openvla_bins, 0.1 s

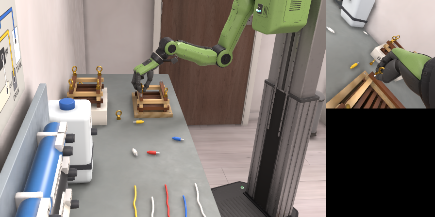R -95 -85 1695, -16 89 42, -89 5 -45, 5, tips 15 34 124, 24 54 125, 6 55 125, -10 43 56. Base. Camera 784, 5 -90 -43

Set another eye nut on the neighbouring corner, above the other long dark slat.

128 130 129 128 128 128 0 129 129 128 128 128 128 128 128 128 128 128 128 128 128 128
